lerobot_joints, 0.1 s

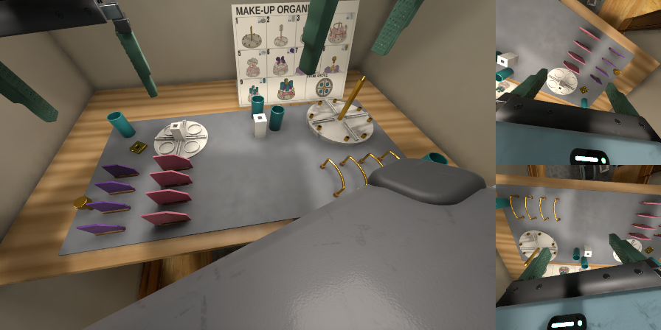R joints 21 137 47 115 -37 91 -130, 360 -239 1122, 0 0 -100, 0 100 0, 110. L joints 138 18 -68 92 -72 115 -99, 458 61 1084, 0 0 -100, 0 100 0, 110. Torso joints 322. Base. Head -25 56. Camera 205 -29 1211, 51 -24 -83, -42 -91 0
{"right_j1.pos": 21.0, "right_j2.pos": 136.8, "right_j3.pos": 46.5, "right_j4.pos": 115.3, "right_j5.pos": -37.5, "right_j6.pos": 90.6, "right_j7.pos": -129.6, "right_grip.pos": 100, "left_j1.pos": 138.3, "left_j2.pos": 17.8, "left_j3.pos": -68.1, "left_j4.pos": 92.3, "left_j5.pos": -72.4, "left_j6.pos": 115.1, "left_j7.pos": -98.6, "left_grip.pos": 100, "t1.pos": 322.4, "forward.pos": 0.0, "left.pos": 0.0, "turn_left.pos": 0.0, "pan.pos": -25.0, "tilt.pos": 56.0}

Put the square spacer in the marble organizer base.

{"right_j1.pos": 21.0, "right_j2.pos": 136.7, "right_j3.pos": 46.5, "right_j4.pos": 115.3, "right_j5.pos": -37.5, "right_j6.pos": 90.5, "right_j7.pos": -129.6, "right_grip.pos": 100, "left_j1.pos": 138.3, "left_j2.pos": 17.8, "left_j3.pos": -68.1, "left_j4.pos": 92.1, "left_j5.pos": -72.4, "left_j6.pos": 115.2, "left_j7.pos": -98.7, "left_grip.pos": 100, "t1.pos": 322.4, "forward.pos": -16.0, "left.pos": -31.7, "turn_left.pos": 3.1, "pan.pos": -25.0, "tilt.pos": 56.0}
